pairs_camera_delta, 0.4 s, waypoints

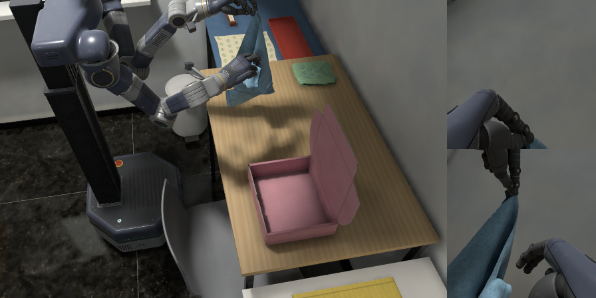R 83 -265 1298, 51 -8 86, 61 -67 -43, 52, tips 15 13 124, 23 80 125, 6 81 125, -10 40 66, -22 39 59. L 91 -434 1235, 91 28 31, -42 63 65, 0, tips 13 -47 123, 22 -41 122, 6 -53 127, -10 -43 56, -22 -42 51. Base. Camera 1996, -1 -63 -78

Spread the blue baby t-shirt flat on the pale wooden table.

R: position x=+0 y=+0 z=+0 grip=-1 thumb thumb_x=+0 thumb_y=-1 thumb_z=+0 index index_x=+0 index_y=+0 index_z=+0 middle middle_x=+0 middle_y=+0 middle_z=+0 ring ring_x=+0 ring_y=+0 ring_z=+0 little little_x=+0 little_y=+0 little_z=+0 | L: position x=+0 y=+0 z=+0 grip=+1 thumb thumb_x=+8 thumb_y=-35 thumb_z=-23 index index_x=-7 index_y=+14 index_z=-9 middle middle_x=-2 middle_y=+24 middle_z=-16 ring ring_x=+0 ring_y=+0 ring_z=+0 little little_x=+0 little_y=+0 little_z=+0 | base forward=+0 left=+0 turn_left=+0.0
